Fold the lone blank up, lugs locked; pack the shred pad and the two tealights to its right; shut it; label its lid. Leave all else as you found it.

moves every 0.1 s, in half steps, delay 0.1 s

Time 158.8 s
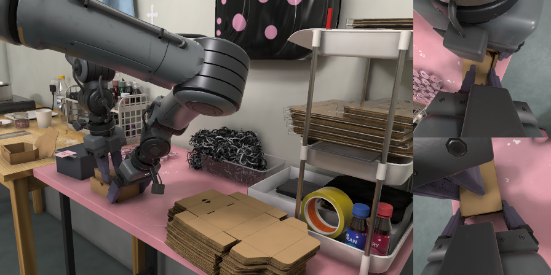C515 R450601466457582537565500576084e505512377 L442590469512598513436518425030e388481502

hold
hold
hold
hold
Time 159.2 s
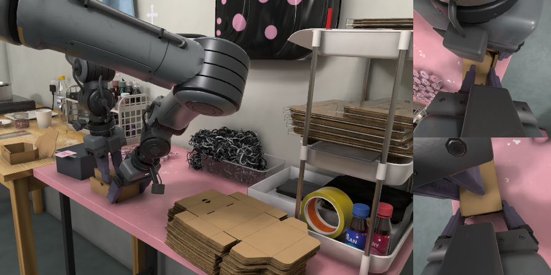C515 R450601466457582537565500576084e505512377 L442590469512598513436518425030e388481502

hold
hold
hold
hold
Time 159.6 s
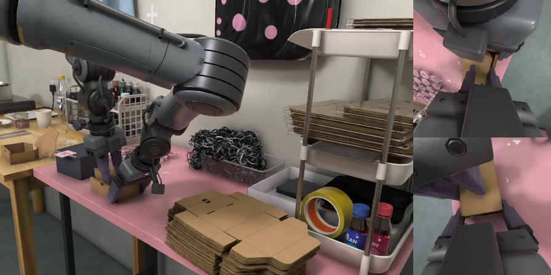C515 R450601466457582537565500576084e505512377 L442590469512598513436518425030e388481502

hold
hold
hold
L493502493496500504500
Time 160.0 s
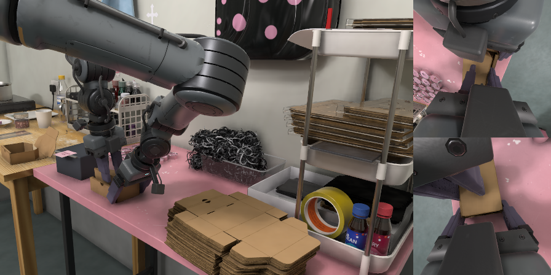C515 R450601466457582537565500576084e505512377 L442590469512598513436518425030e388481502

L487506485493500509500
L487510485487500513500
L489512489483500514500
L493510495483500514500
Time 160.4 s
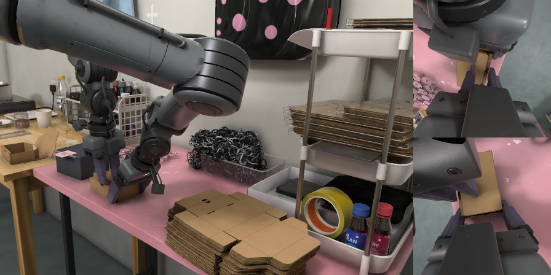C515 R450601466457582537565500576084e505512377 L439592467505600506435508424030e388483502

L496508498487500511500
L498506498491500507500
L500506498492500505500
L500504500496500504500
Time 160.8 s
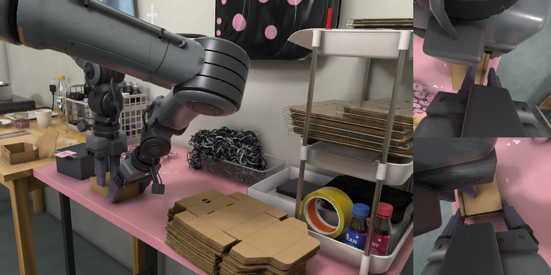C515 R450601466457582537565500576084e505512377 L438593466497600496435496424030e388485503

hold
hold
R500500500500500500510
hold
hold
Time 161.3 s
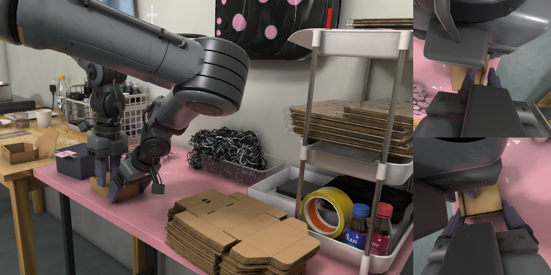C515 R450601466457582537565500576084e505512377 L439594466496600496435495424030e388486502

hold
R502498498
R515488487 L500494500
R528476477500500498500e513474473 L500488500
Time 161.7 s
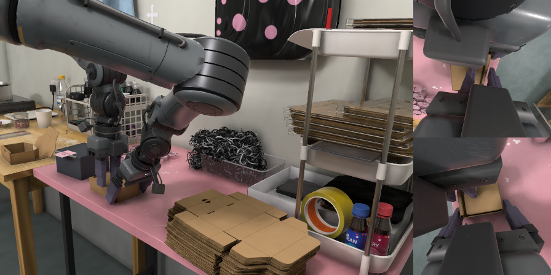C515 R451600465457582537565500576094e505511375 L438593466496600496435495424030e388485502

R528456475493500493500e515458485 L502486500
R520438480489500487460e514448499 L500486500
R507432487494496480460 L498486502
R499440490502494480460 L500486500
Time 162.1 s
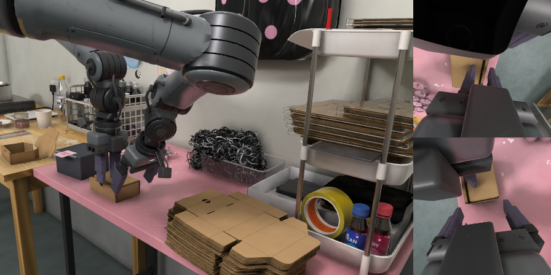C515 R456589461463587534565499576094e508504373 L438590466496600496435495424030e388484503

R489462491514490483500 L500484500
R483482494525488486460 L500484502500500500470
R478494496529486489460 L500484504
R478496496531486489467 L501484508
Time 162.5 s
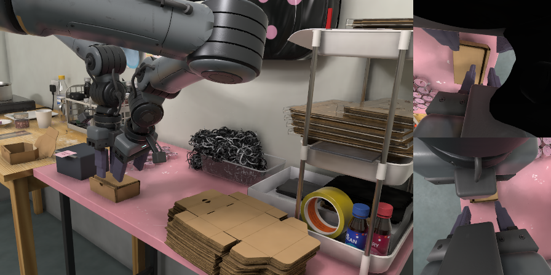C515 R453582459471586542558481579054e509500369 L439587466497600496435495424030e387482503

R480496496531488489500 L503482512
R480496496531488491500 L504482516502500498500
R478496496531486491500 L504484518
R478494496531486489500 L502484518
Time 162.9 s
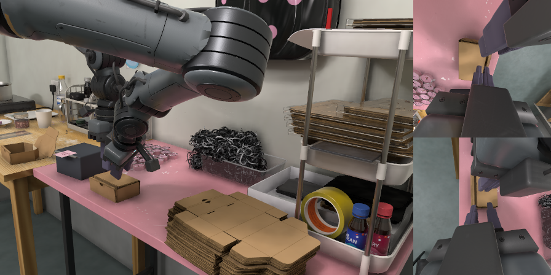C515 R449581458472576558547458577024e509504360 L439583469497600497435496424000e385479504

R478494496531486489500 L502484518e494482503
R474496499531486491500 L504484518
R472496501533486489500 L504484518502500498500
R470496503533488489500e491524485 L504484518
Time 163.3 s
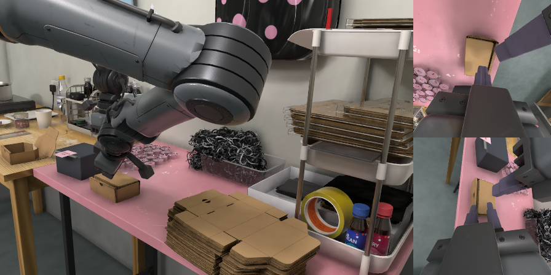C515 R443580458471563572535437569024e507509352 L440580473498600497435496424000e384476505

R465496507531488489500e490528497 L504484518
R458496518531488487500 L504484518502500500500
R443500534531488485500 L504484520
R428502545531488485500 L502484518
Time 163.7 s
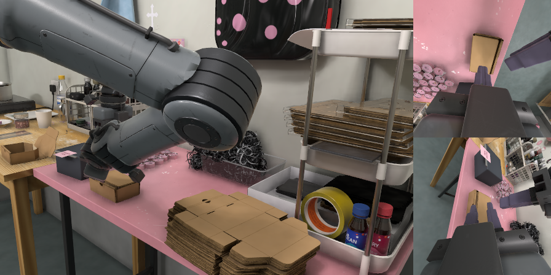C515 R435579461469548582522420555024e505516351 L441576477498600498435498424000e382473506

R419502554531488483500 L502484520
R417504558531488483500e459566572 L502484518502500498500
R417504558529490483500e453560575 L504484518
R417504556529490483500e447558571 L504484518
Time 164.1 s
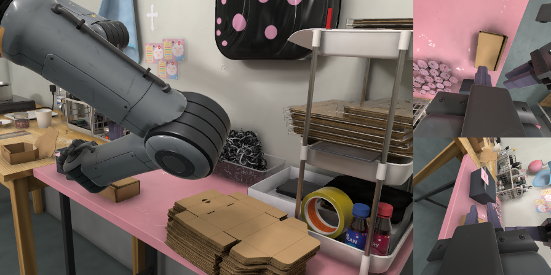C515 R415580474466531589505406534024e495534368 L441572481499600499435499424000e380470507

R417504556531488483500e442554568 L502484518
R423504552529490485500e442544562 L502484516502500500500
R451500533517494490500e463524538 L503490510
L502498504
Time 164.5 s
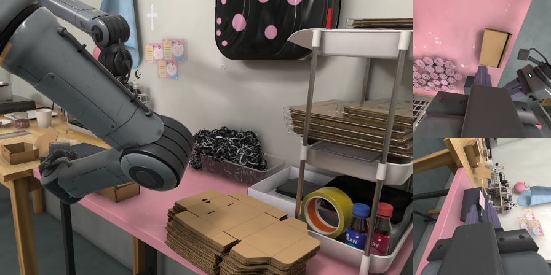C515 R400581485462518591494402516024e485542379 L442569485500600500435500424000e379468507

hold
hold
R498500500
hold
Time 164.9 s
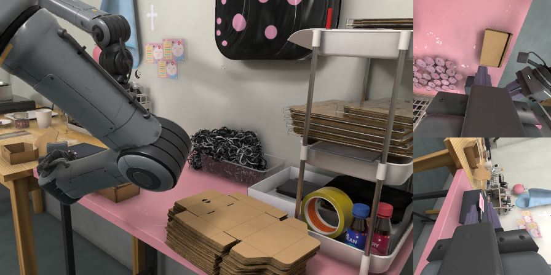C515 R399581485462517591493402516024e484543381 L442569485499600500435500424000e379468507

hold
L500500500
hold
hold
R495504513
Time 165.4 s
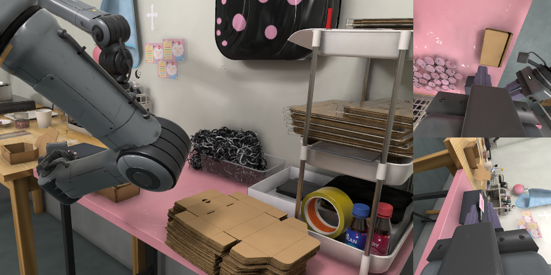C515 R399581485462517591493402516024e483543381 L442569485499600500435500424000e379468507

R492508523
R489510529
R489510527
R489510527
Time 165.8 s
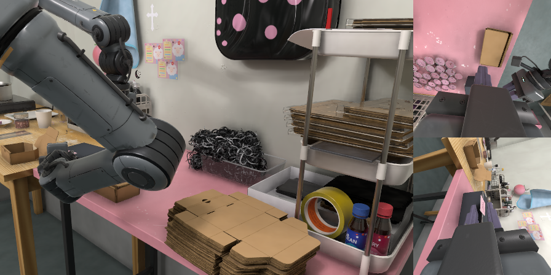C515 R397583490462517591493402516024e480544385 L442569485499600500435500424000e379468507

R490508525500498502500
R493506515
R498502504500500500500 L500500500
hold
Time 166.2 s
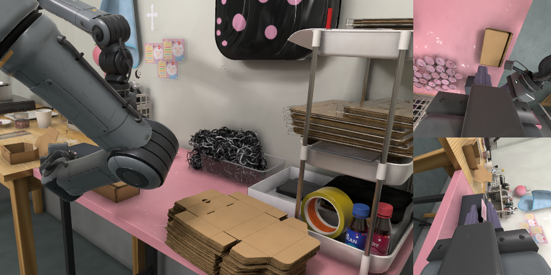C515 R396584494461517591494401516024e478545387 L442569485499600500435500424000e379468507

R500500500500500500476
hold
hold
hold
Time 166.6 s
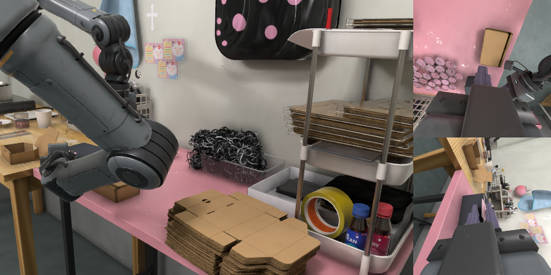C515 R396584494461517591494401516012e478545387 L442569485499600500435500424000e379468507

hold
hold
hold
hold
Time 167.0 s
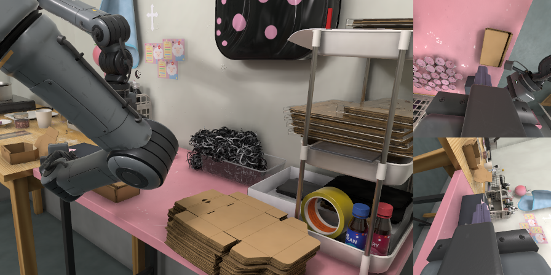C515 R396584494461517591494401516000e478545387 L442569485500600500435500424000e379468507

R497484494 L498504498
R499470488498502498500 L496510498
R524474480496502496500 L496512498500498498500
R551482471492502497500e549466471 L498512498
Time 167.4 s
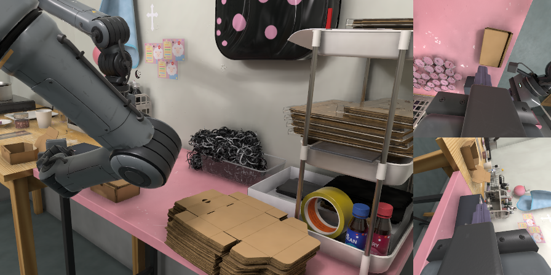C515 R396580492462518591493402517000e479544386 L441570485500600500435500424000e379469507

R575490463490502497500e558458460 L500510498
R583496460490504497500e556456450 L498510498
R583502460489504495500e551456447 L496512498
R583502462489502495500e547454447 L496512498
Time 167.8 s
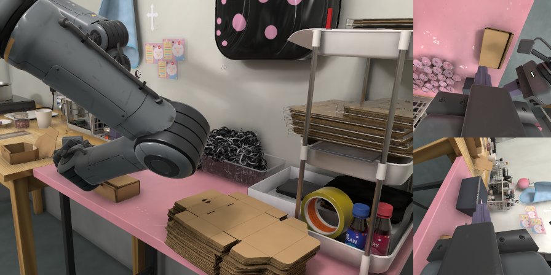C515 R414579483466527590490404525000e493534375 L441573484500600500435500424000e379471508

R585500462490502497500e543452444 L496512498
R585500462490504497500e537450444 L498510498500498500500
R581506462490504497500e531452447 L498512498
R573514467492502497500 L496512498
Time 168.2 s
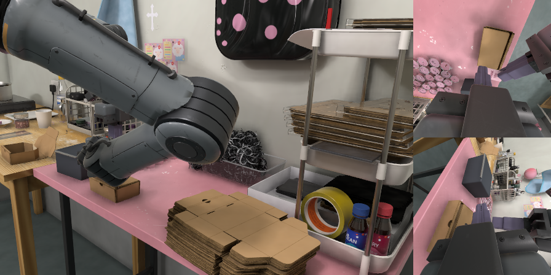C515 R431579475468534589489406532000e500526365 L440575484500600500436500423000e379472508

R548532479494500497500 L496510498
R521548490 L496510498
R504536498
hold
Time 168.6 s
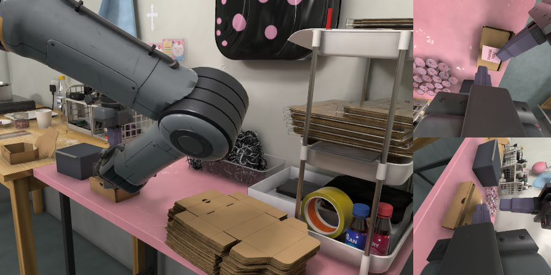C515 R439587471469538587487407536000e502523359 L439578484500600500436500423000e379474508

R502500500500502500500
hold
hold
R498504500 L511518489
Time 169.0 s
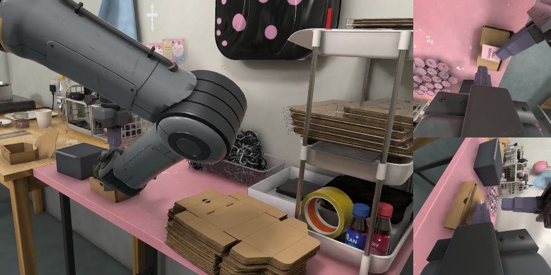C515 R440587471470538587487407536000e502523359 L439578484500600500436500423000e379474508

R500508500 L522536478
R500510500 L524544474
R500508500 L520542478
R498508500 L513540489
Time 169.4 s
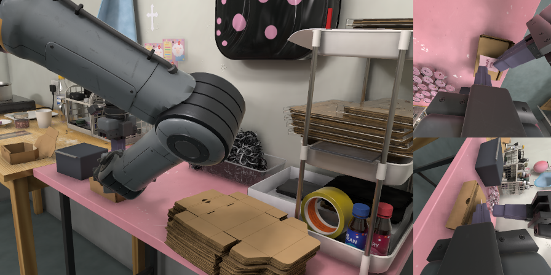C515 R439588471470538587487407536000e502524359 L444586479500600500436500423000e385480505

R500508500 L506538495
L502530498e510512497
R500500502502500500512 L500520500
R498494502 L500514500502500498500
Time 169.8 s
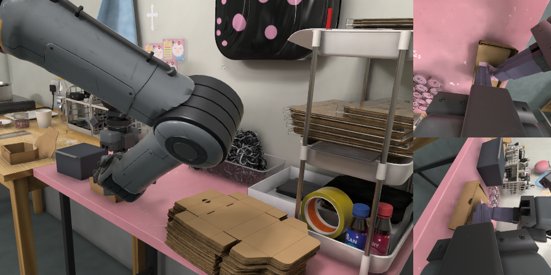C515 R440590472470537588487407535000e501525360 L445592478500600500436500423000e387483503

R496492500500500500516 L498514500506500495500
L498512500
R502498498
R505498487
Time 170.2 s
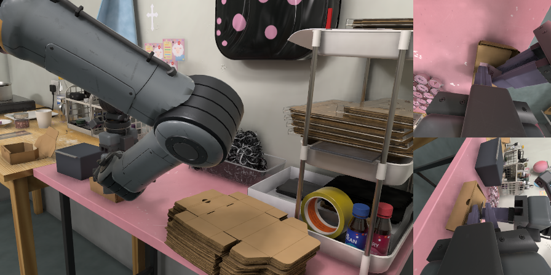C515 R439589472470537588488407535017e501524360 L445593478502600502436503423000e387484503

R508496475
R512494461 L498508500506500495500
R516488452 L498508500511500491500
R519474444e513464449 L498508500511500489500
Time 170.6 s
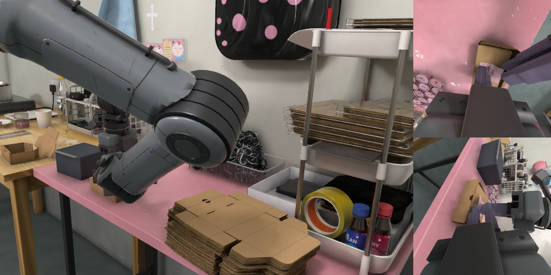C515 R442587464470538588487407535016e503521352 L445593478506600507436509423000e387483503

R519462444 L498504498509500491500
R513472465 L493490493502500498500
L487478485495500507500
L480488482491500509500
